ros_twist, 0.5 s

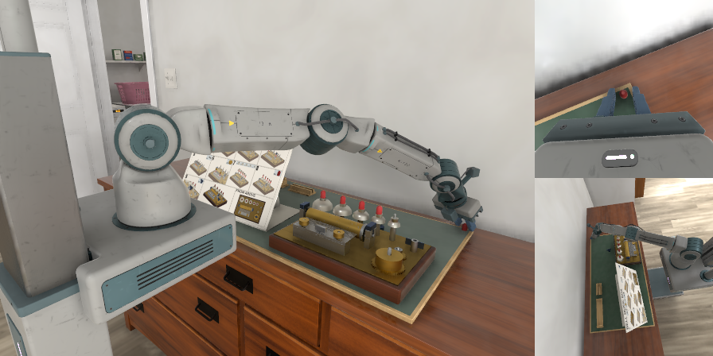R 774 -455 33, 61 -22 -76, -34 -94 0, 30. Base. Camera -273 -589 462, 72 62 -31, 65 -76 0

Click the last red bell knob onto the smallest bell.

twist: {linear: {x: -0.001, y: -0.001, z: 0.019}, angular: {x: 0.00, y: 0.00, z: 0.00}}
gripper: {position: 0.000}
cmd_vel: {linear: {x: 0.000, y: 0.000}, angular: {z: 0.000}}
